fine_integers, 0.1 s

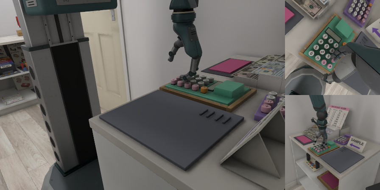R 475 151 853, -60 4 -80, 80 -5 -60, 59, tips 15 12 125, 21 88 126, 4 84 125. Camera 880 -347 1041, -70 59 -40, 67 74 -7
47534,15060,85331,-19008,-17866,5955,5890,1535,1171,12454,2119,8765,12558,380,8356,12527

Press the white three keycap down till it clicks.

47461,15764,85320,-16457,-20859,6956,5654,1530,1169,12454,2119,8265,12558,378,8289,12507
